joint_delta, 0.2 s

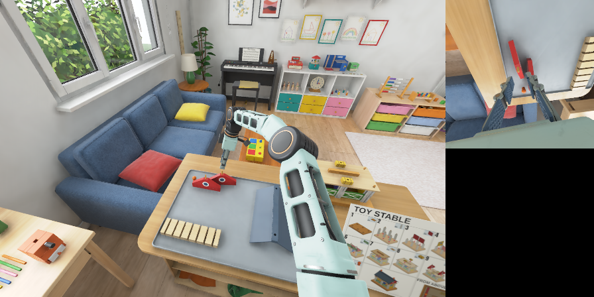R joints -6 71 40 46 -29 68 -67, 651 300 174, -5 20 -98, -99 -16 2, 34. Torso joints 443. Base. Camera 4 155 810, 75 17 -63, 22 -97 0

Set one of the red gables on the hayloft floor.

R493520496497496477492500 B500500500
